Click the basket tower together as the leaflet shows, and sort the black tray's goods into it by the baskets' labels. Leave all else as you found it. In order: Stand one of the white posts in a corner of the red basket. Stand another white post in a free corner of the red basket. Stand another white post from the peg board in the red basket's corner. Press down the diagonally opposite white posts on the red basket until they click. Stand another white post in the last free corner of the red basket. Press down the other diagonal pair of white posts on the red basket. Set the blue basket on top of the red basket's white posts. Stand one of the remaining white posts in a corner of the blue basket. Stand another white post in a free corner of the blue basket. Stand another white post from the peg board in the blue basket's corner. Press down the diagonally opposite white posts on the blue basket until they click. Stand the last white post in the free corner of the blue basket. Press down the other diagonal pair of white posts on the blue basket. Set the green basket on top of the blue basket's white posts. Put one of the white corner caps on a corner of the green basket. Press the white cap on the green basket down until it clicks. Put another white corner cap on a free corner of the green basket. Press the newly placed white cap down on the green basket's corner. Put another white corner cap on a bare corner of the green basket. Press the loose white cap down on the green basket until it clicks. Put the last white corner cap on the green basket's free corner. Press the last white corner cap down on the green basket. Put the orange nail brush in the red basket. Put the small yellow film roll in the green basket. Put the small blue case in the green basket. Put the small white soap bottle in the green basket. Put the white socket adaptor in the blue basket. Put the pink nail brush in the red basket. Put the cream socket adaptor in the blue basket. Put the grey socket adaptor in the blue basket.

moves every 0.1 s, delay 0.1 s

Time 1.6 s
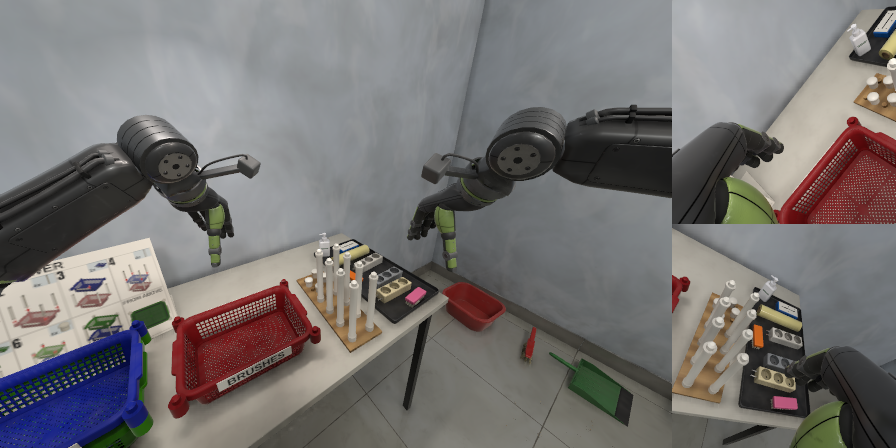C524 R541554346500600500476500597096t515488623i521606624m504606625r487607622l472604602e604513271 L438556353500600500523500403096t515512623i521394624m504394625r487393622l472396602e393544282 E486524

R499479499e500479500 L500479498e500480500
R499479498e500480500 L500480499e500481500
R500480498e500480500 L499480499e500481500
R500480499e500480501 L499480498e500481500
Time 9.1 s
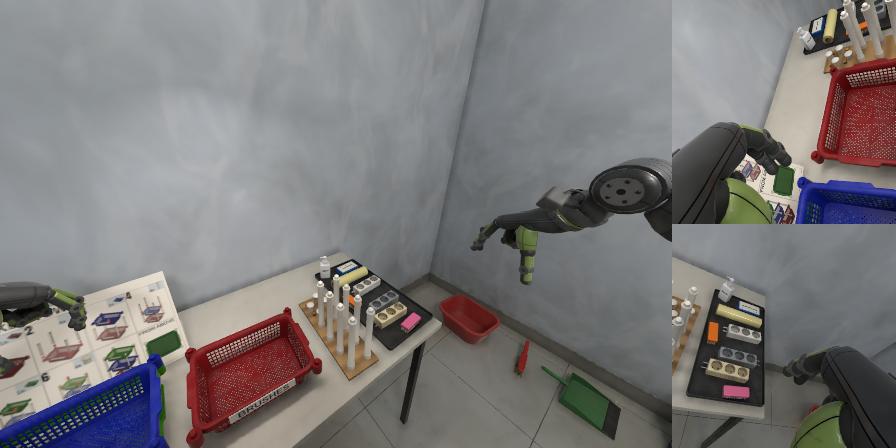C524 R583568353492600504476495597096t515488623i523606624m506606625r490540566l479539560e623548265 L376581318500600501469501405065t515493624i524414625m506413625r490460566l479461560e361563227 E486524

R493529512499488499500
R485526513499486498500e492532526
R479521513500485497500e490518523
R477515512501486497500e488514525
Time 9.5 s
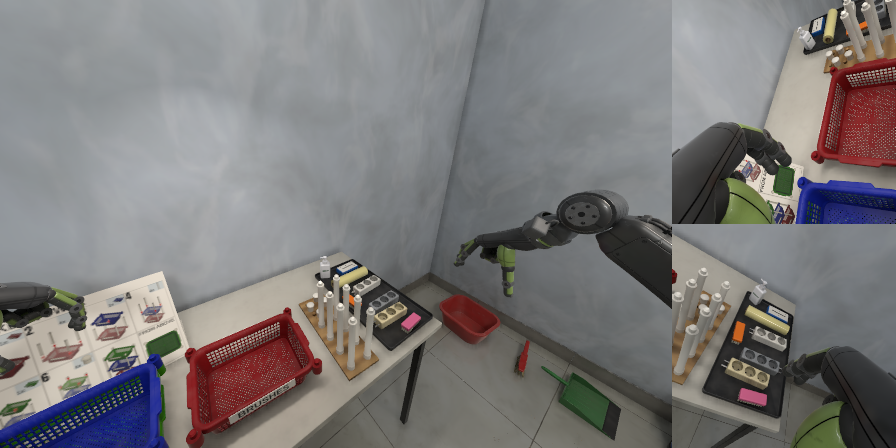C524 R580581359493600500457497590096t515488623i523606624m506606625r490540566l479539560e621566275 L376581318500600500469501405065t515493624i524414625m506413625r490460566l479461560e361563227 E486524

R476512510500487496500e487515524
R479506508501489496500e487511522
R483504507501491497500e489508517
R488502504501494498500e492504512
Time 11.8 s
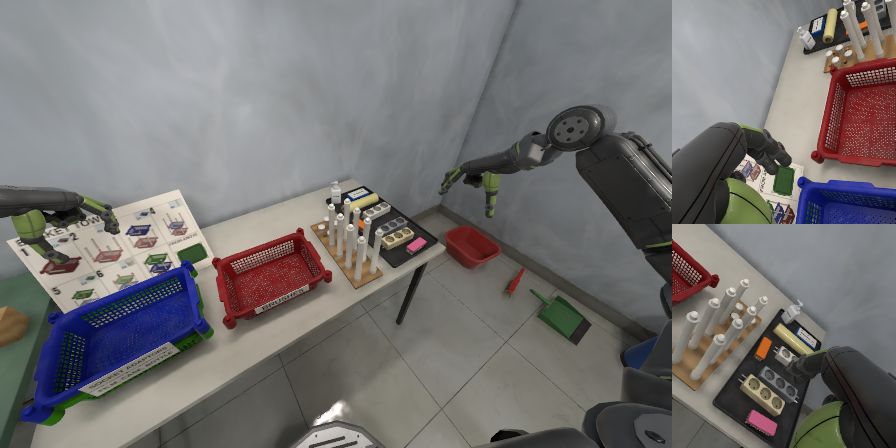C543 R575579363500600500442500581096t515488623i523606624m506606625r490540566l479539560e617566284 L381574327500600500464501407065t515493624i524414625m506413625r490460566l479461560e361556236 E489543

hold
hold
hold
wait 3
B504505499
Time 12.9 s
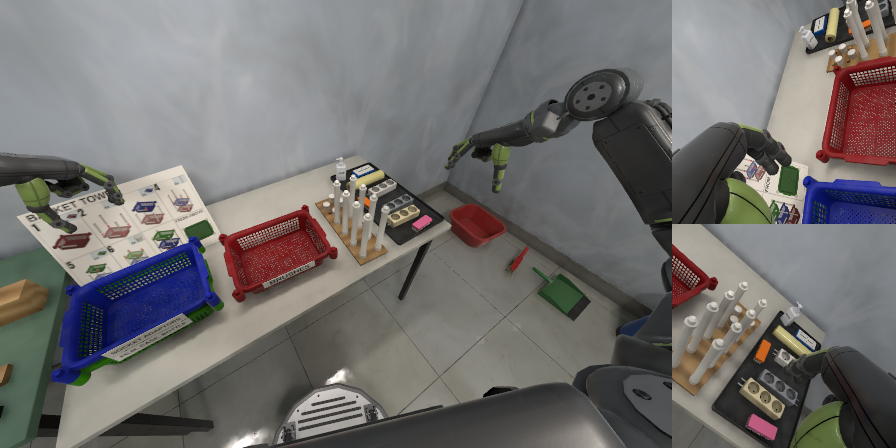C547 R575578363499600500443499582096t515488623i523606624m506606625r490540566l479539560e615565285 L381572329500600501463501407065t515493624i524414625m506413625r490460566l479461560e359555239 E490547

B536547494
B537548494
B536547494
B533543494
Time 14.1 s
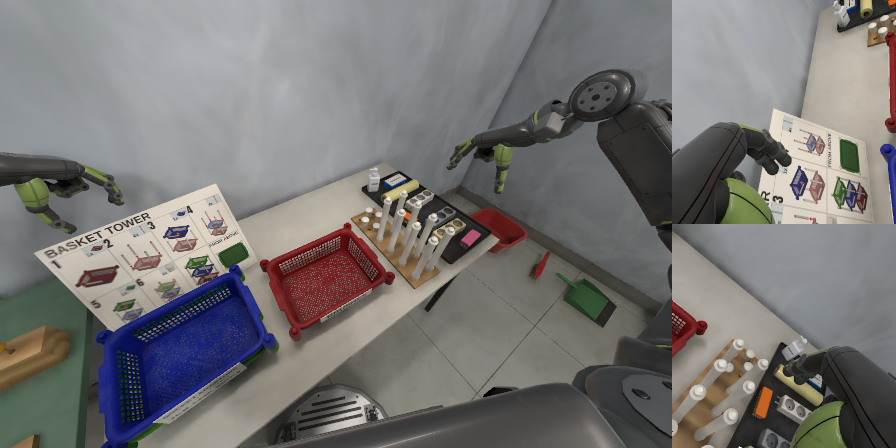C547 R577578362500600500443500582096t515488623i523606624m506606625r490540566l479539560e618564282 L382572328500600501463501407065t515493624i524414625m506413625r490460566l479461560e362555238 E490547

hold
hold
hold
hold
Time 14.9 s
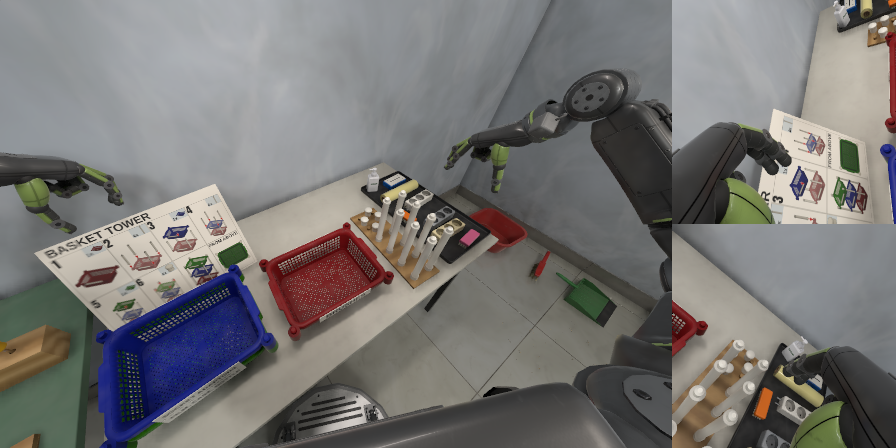C547 R574580365500600500441500581096t515488623i523605625m506606625r490540566l479539560e616566286 L382573328500600501463501407065t515493624i524414625m506413625r490460566l479461560e361555238 E490547

R458526528500487500500t500513500i501489500m500488500
R455526529501487500500t500511500i501489500m500488500
R455525530501487500500t500513500i500489500m500488500
R455524530500487500500t500507500i500496500m500490500
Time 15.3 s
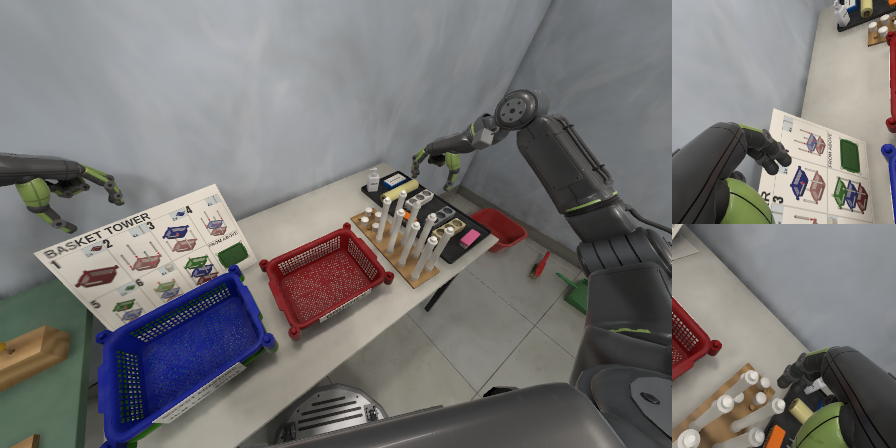C547 R556591377500600500427500569070t515504624i524588626m506590625r490540566l479539560e603573300 L382573328500600500463500407065t515493624i524414625m506413625r490460566l479461560e362555238 E490547

R457525528501488500500t500505500i500497500m501495500
R468529520501489500500t499500500i500499500m501500500
R483531512501492500500t500509499i500493499m500497499r500500499l500500499
R494521504501496500500t500502500i500499500m500499500r499500500l500499500
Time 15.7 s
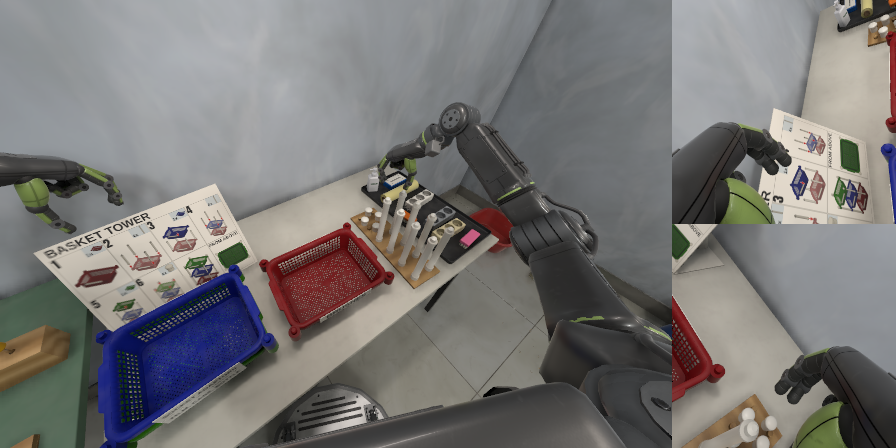C547 R538604389500600499415501553054t515512624i524581626m507581625r490540566l479539560e586577312 L382573328500600500463501407065t515493624i524414625m506413625r490460566l479461560e362555237 E490547

Rt501510499i500495499m500494499r500500499l500500499
Rt500498500i500502500m500500501r500500501l500500501
R501499499500500501500m500501500
hold
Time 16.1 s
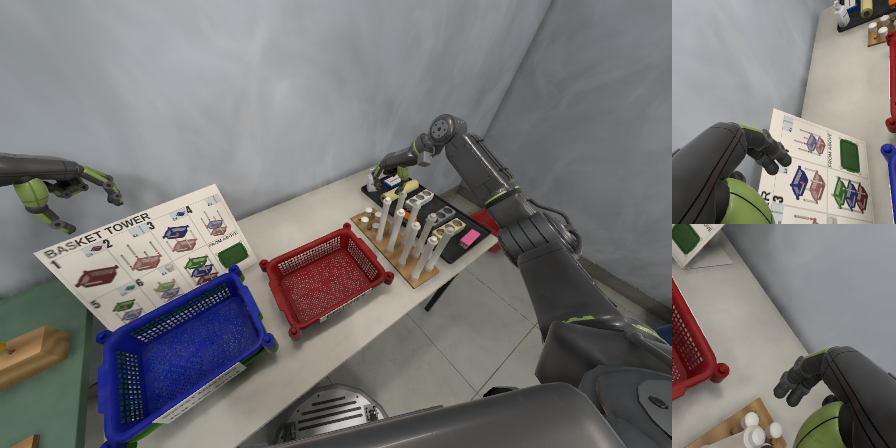C547 R537609390501600500414501550043t515519624i524576625m506577625r490540566l478539559e583579312 L382573328500600500463501407065t515493624i524414625m506413625r490460566l479461560e362555237 E490547

hold
Rr500500499
hold
R502498499
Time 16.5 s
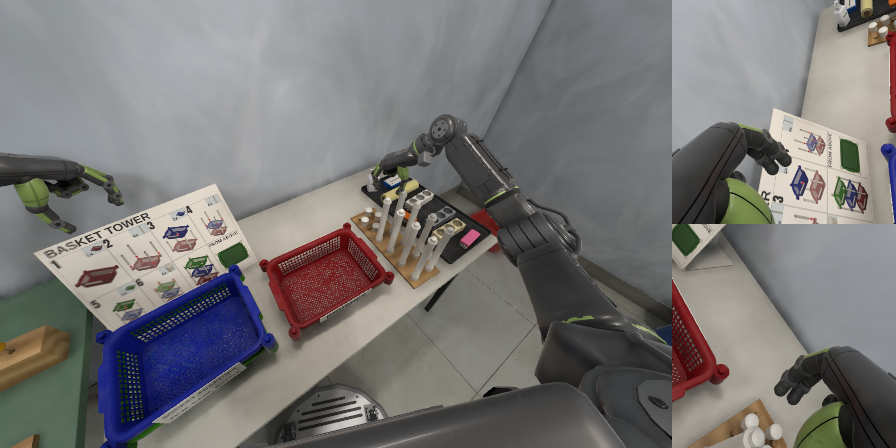C547 R536609390500600500413500550050t515515624i524579625m506580625r490540566l478539560e583579312 L382573328500600500463501407065t515493624i524414625m506413625r490460566l479461560e362555237 E490547

hold
hold
hold
R505511498t500505500i500495500m500495500
R508523496
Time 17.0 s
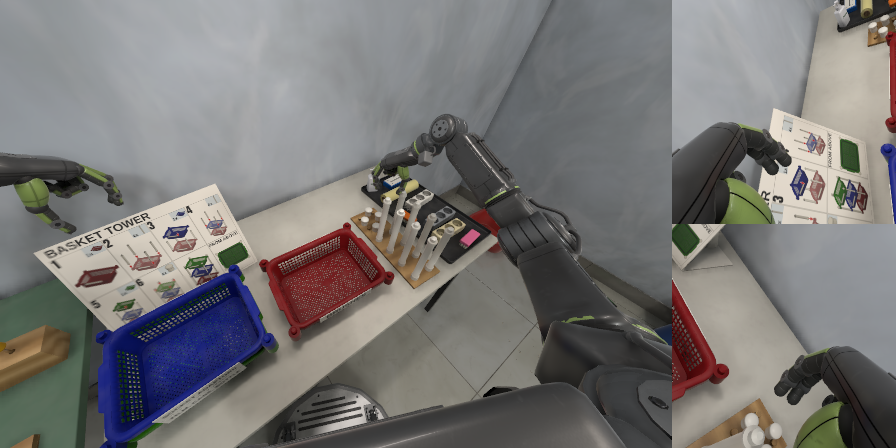C547 R537609390500600500414500550050t515515624i524579625m506580625r490540566l478539560e583579313 L382573328500600500463501407065t515493624i524414625m506413625r490460566l479461560e362555237 E490547

R506527497i500495500m500495500
R502525499t500504500i500496500m500495500
R501525499i500496500m500495500
R500523499t500503500i500496500m500495500
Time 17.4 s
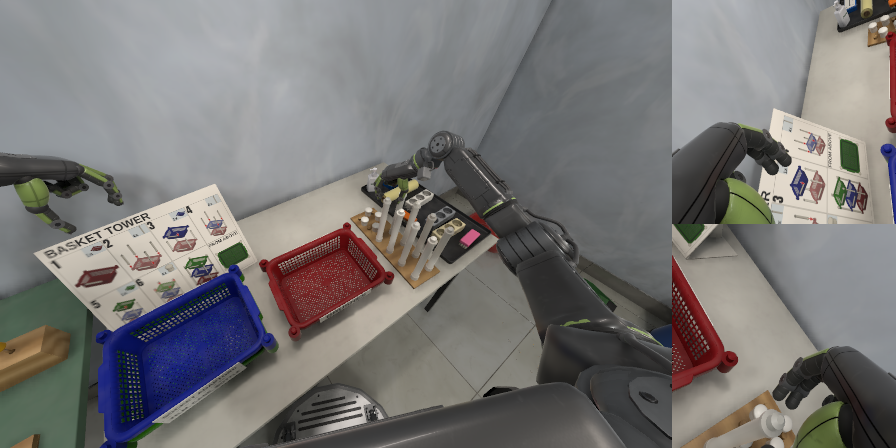C547 R539620390500600500414500550039t515520624i524573625m506573625r490540566l478539560e584584310 L382573328500600500463501407065t515493624i524414625m506413625r490460566l479461560e362555238 E490547

R500513499t500503500i500496500m500495500
Rt500503500i500496500m500495500
R501499498t500503500i500496500m500495500
Rt500504500i500496500m500495500
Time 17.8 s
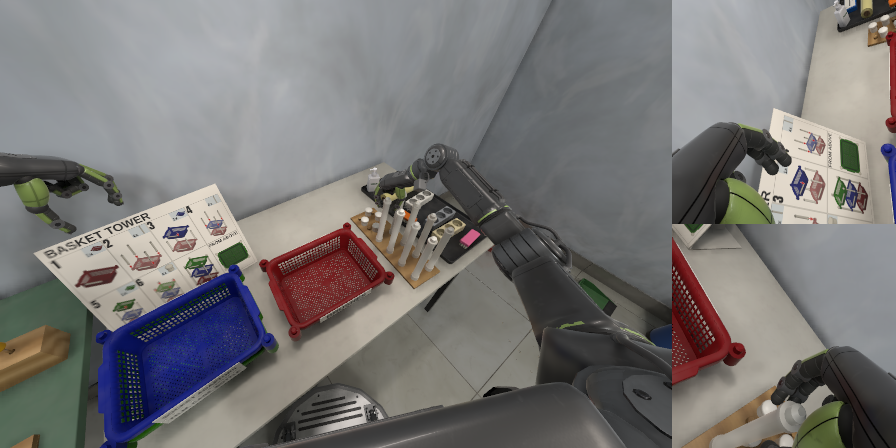C547 R539627390500600500413500550030t515523624i524568625m506567625r490540566l478539560e583586309 L382573328500600500463501407065t515493624i524414625m506413625r490460566l479461560e362555237 E490547

R501499499i500496500m500495500
Rt500504500i500496500m500495500
Rt500504500i500496500m500495500
R501497499t500504500i500496500m500495500
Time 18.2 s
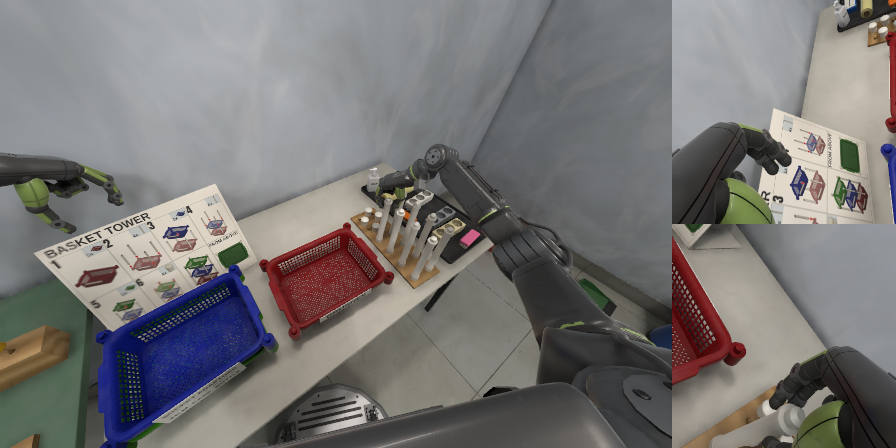C547 R539627390500600500414500550020t515527624i524563625m506561625r490540566l478539560e583586309 L382573328500600500463501407065t515493624i524414625m506413625r490460566l479461560e362555238 E490547

R501490499t500499500i500496500m499500500
R500480499i500496500m500501499
R495469497i500495500e503486505
R487461494i500495500
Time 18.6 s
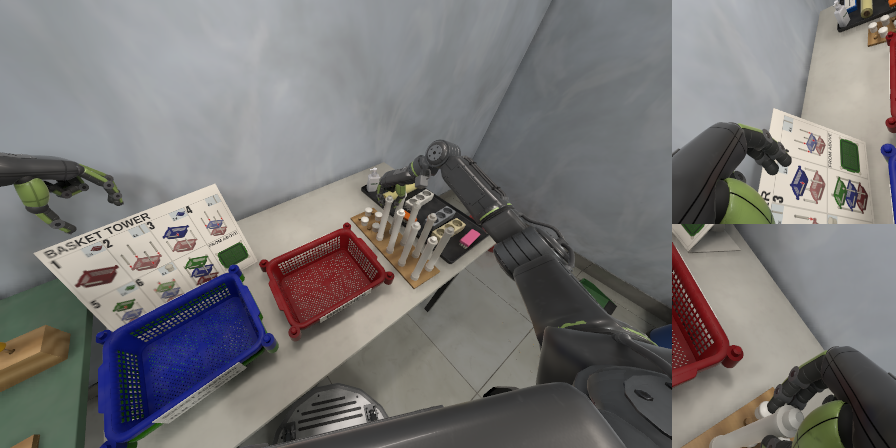C547 R538623390500600500414500550018t515527624i524559625m506559625r490540566l478539560e584585310 L382573328500600500463501407065t515493624i524414625m506413625r490460566l479461560e362555237 E490547

R472458489t500506499i499499499m500498500l501500499
R458460485t501513497i499498498m500495498r500500498l501500497
R448467482t501514497i499497498r500500497
R443474480t502513497i499494498m500495498r500500497l501500497
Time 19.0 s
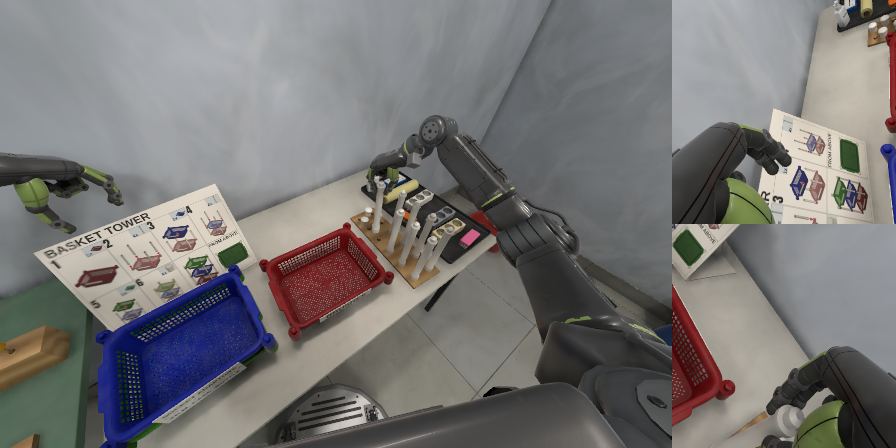C547 R526606386500600500414500550015t515528624i524558625m506559625r490540565l479539559e582579313 L382573328500600500463501407065t515493624i524414625m506413625r490460566l479461560e362555238 E490547

R441480479t502514496i498492497m499494497r500500497l501500497
R440485478i498491497m499493497r500500497
R440491478t502515496r500500497l500500498
R440494477r500500497l500500498
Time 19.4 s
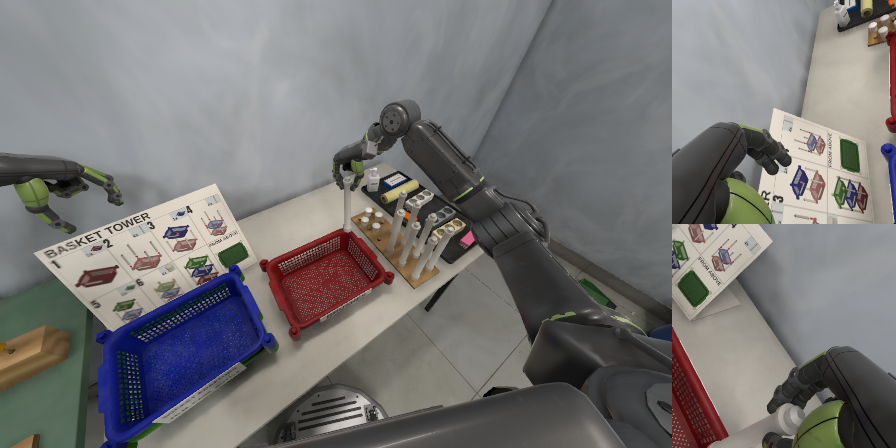C547 R500597377500600500413500550013t515530624i524558625m506558624r490540561l480539555e571578318 L382573328500600500463501407065t515493624i524414625m506413625r490460566l479461560e362555238 E490547

R440496477l500500498
R440497477
R440496477r500501498l500501498
R440495477e455491502
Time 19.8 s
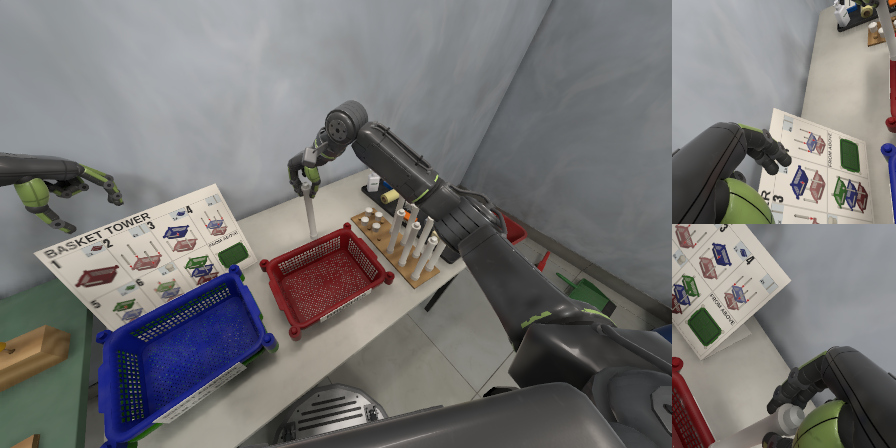C547 R473595368500600500413500550013t515530624i524558625m506558624r491540559l479539553e554577322 L382573328500600500463501407065t515493624i524414625m506413625r490460566l479461560e362555238 E490547

R444497478e456491499
R449499480t501516495i498490496m500493497r499501499l500501499e458492496
R458503483t501515496i498491497m500493498e465491496
R469506487t501516495r499502499e477490497
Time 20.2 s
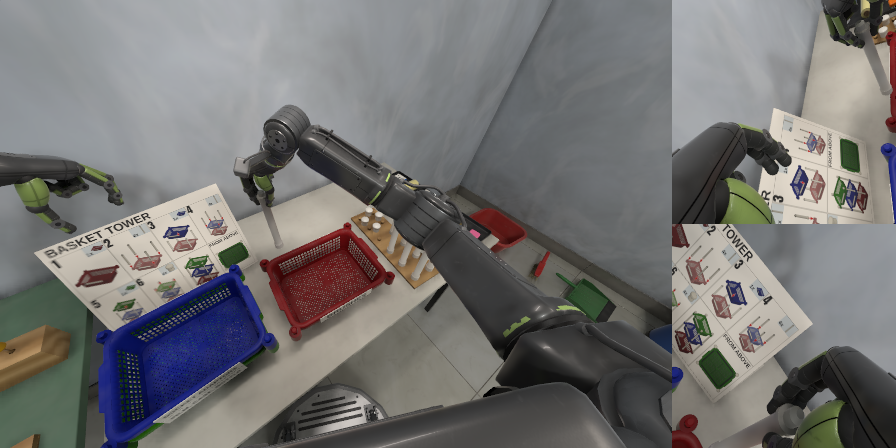C547 R447595359500600500413501550013t515530624i524558625m506558624r490541557l479541551e535573321 L382573328500600500463501407065t515493624i524414625m506413625r490460566l479461560e362555238 E490547

R485504493t502518494i498490496m500492496l500501500e488493499
R497500498t502516495m500493496
Rt502515496i499491497m499493497
hold
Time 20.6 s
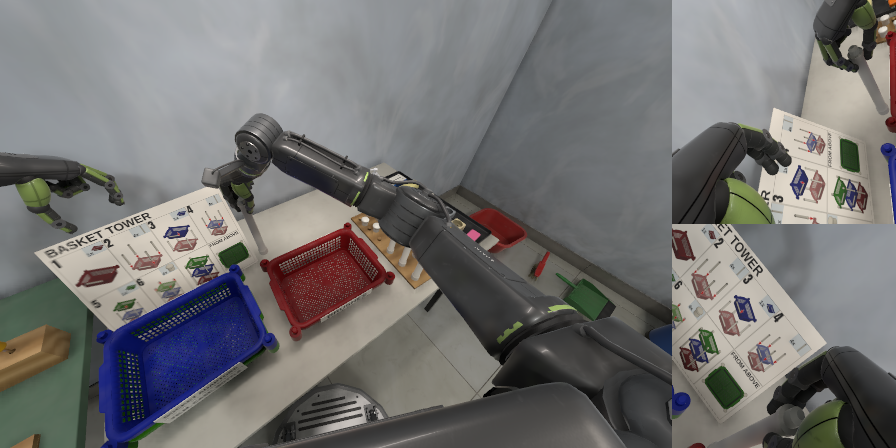C547 R439597356500600500413500550013t515530624i524557625m507558624r490542556l478542551e529571321 L382573328501600500463501407065t515493624i524414625m506413625r490460566l479461560e363555238 E490547

R502499498
R502503493501500501500
R502506489502500501500
R503508487502500501500
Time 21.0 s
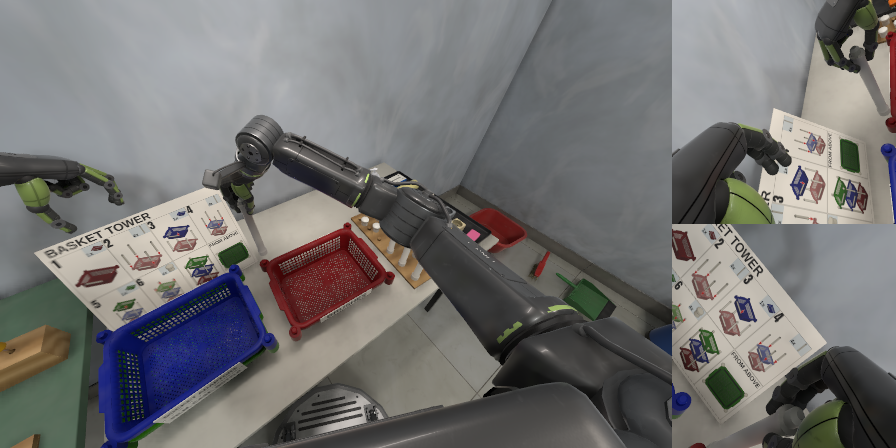C547 R439598354500600500413499550013t515530624i524557625m506558625r490543556l478542551e530572321 L382573328501600500463501407065t515493624i524414625m506413625r490460566l479461560e362555238 E490547

R504508488501500502500
R503507492
R501506497
R501506499
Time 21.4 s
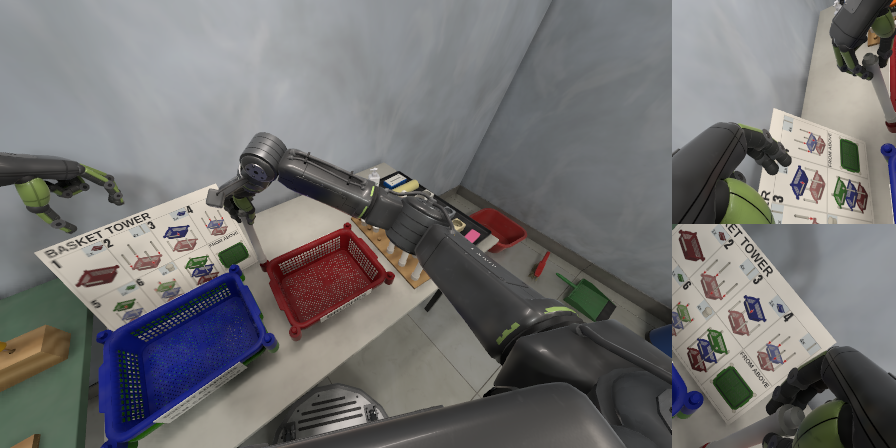C547 R439601350498600502413497550013t515530624i525557625m506558625r490543556l478542551e533576320 L382573328501600500463501407065t515493624i524414625m506413625r490460566l479461560e362555238 E490547

R501507499
R501507500
R502506500
R502503499
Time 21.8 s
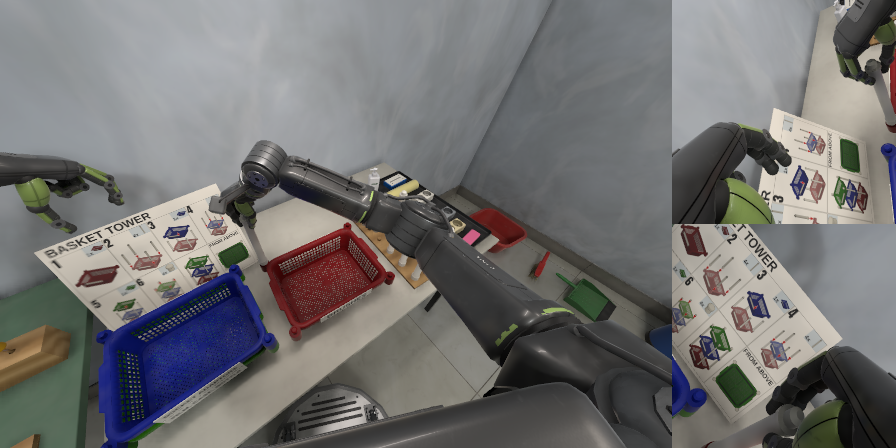C547 R439605350498600502413497550013t515530624i524557625m506558625r490543556l478542551e533578320 L382573328501600500463501407065t515493624i524414625m506413625r490460566l479461560e363555238 E490547

hold
hold
Rt502512497i498494498m500495498
R501498499t501504499i499498499m500498499
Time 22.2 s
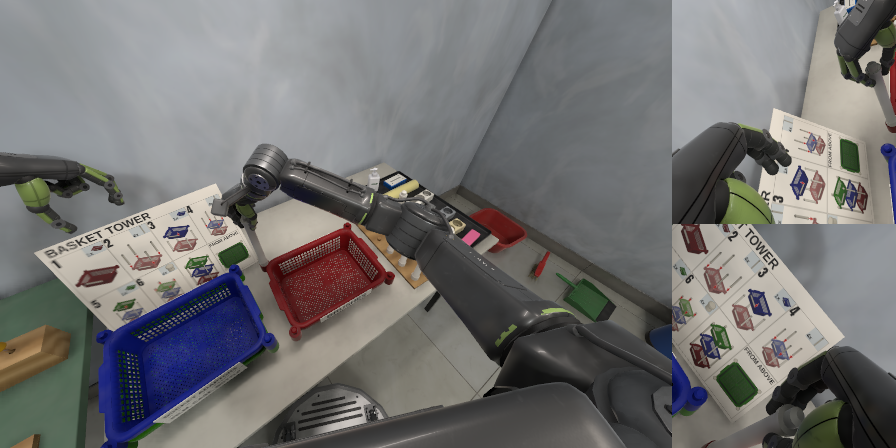C547 R439606350498600502413497550013t515530624i524557625m506558625r490543556l478542551e533579320 L382573328500600500463501407065t515493624i524414625m506413625r490460566l479461560e362555238 E490547

Rt500499500i500501500m500501500
R501496499t500497500i501503500m500503500
R502487499t500495500i500505500m500505500
R502477499501500500500t500484500i500520500m500519500r500500503l501498503
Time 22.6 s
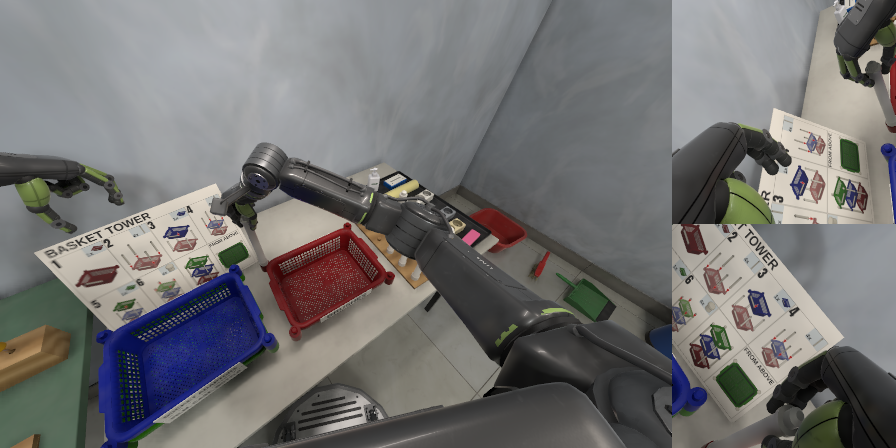C547 R439605350498600502413497550018t515527624i525560625m506560625r490543556l478542551e533578320 L382573328501600500463501407065t515493624i524414625m506413625r490460566l479461560e362555238 E490547

R501472498t500486500i499519500m500519500r500499504l500499503
R504472498t500491500r500498507l500499504
R517475500500499500500t500498500r500499504l500499502
R532480501499498500500m501501500r500501503l501498504
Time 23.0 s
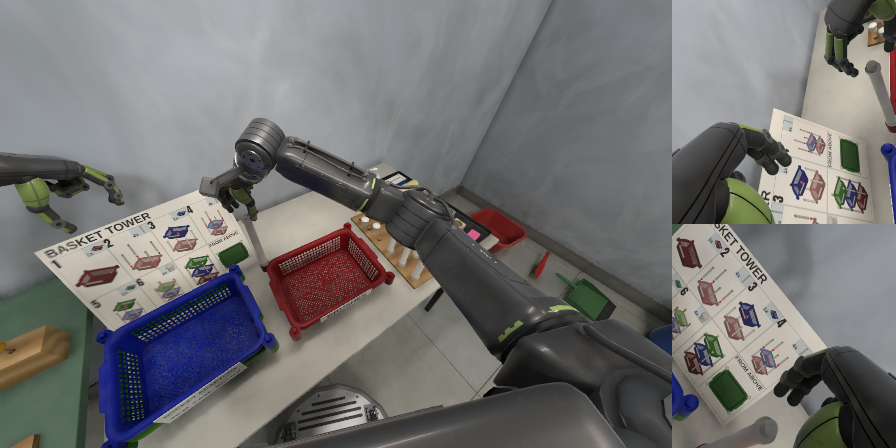C547 R440593350498600503413497550051t515513624i524579625m506579625r490541562l478541555e532573321 L382573328501600500463501407065t515493624i524414625m506413625r490460566l479461560e363555238 E490547

R548488501499497499500r500500502e539500505
R559495500500496499500r500500502e549503503
R563501500500496500500l500500502
R564505499499496500500r500500502
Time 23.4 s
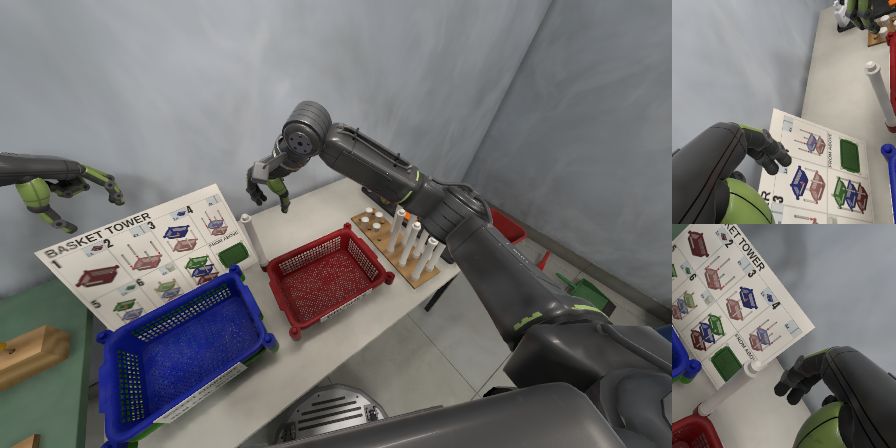C547 R462589351498600503411497546051t515514625i524579625m507579625r490541564l479539558e549573323 L382573328501600500463501407065t515493624i524414625m506413625r490460566l479461560e362555238 E490547

R564508498499496499500
R563510498499496499500r500499501
R563511498499496499500
R564511498499497499500
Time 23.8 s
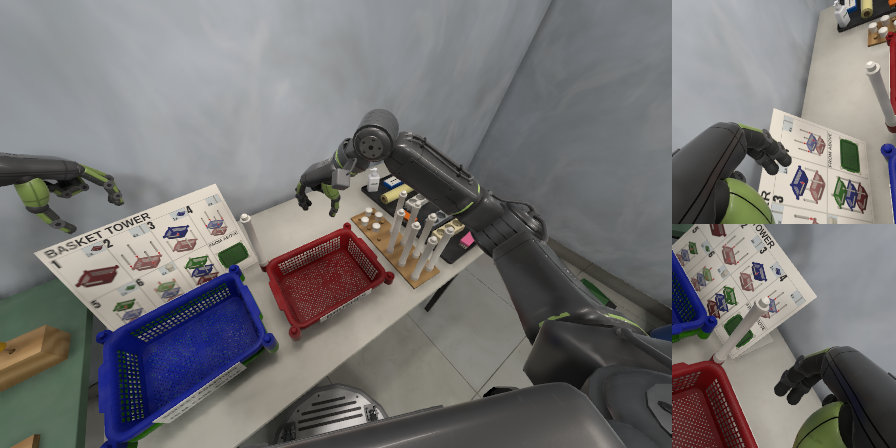C547 R489593350498600502409498540051t515514625i524579625m507579625r490541566l478539559e573578318 L382573328501600500463501407065t515493624i524414625m506413625r490460566l479461560e362555238 E490547

R564510497499497499500
R563509497499496499500
R563508497499496500500
R563506498499496500500
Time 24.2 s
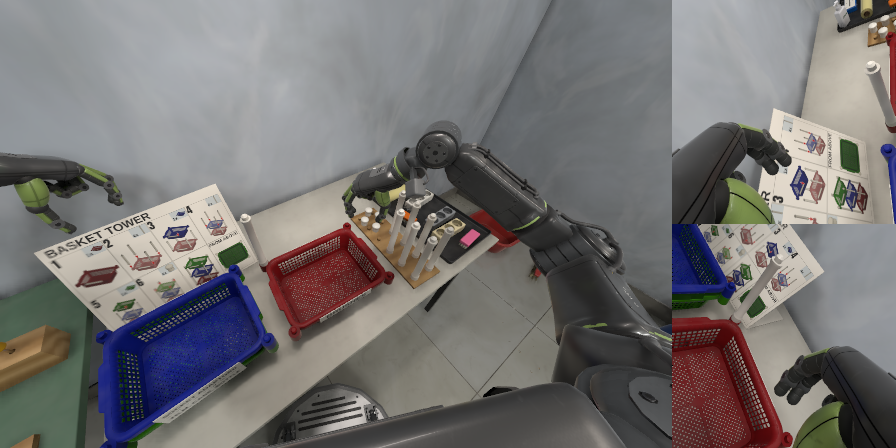C547 R517598349499600501406499535051t515514625i524579625m507579625r490540566l478539559e595579305 L382573328501600500463501407065t515493624i524414625m506413625r490460566l479461560e362555238 E490547

R563504498500496499500
R563503498500497499500
R562505498499497499500
R559509498499496499500
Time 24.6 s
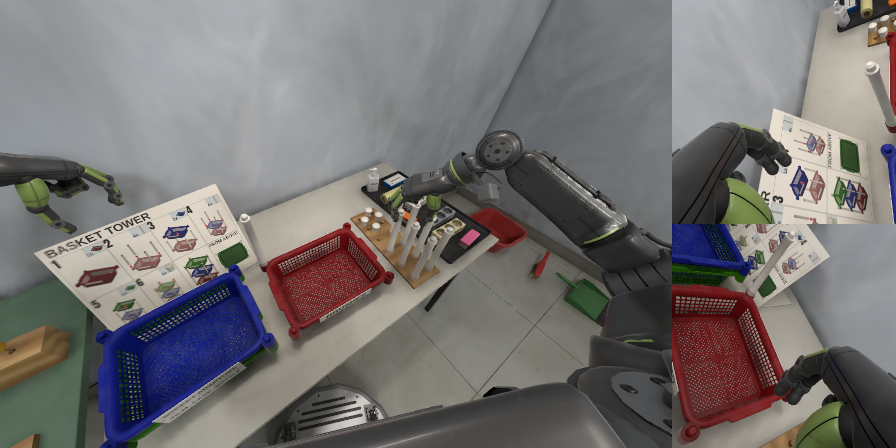C547 R545600349499600501405499531051t515514625i524579625m507579625r490540566l478539559e611575289 L382573328501600500463501407065t515493624i524414625m506413625r490460566l479461560e362555238 E490547

R546517499499496499500e516488477
R531523499500497500500
R515516500
R504505499
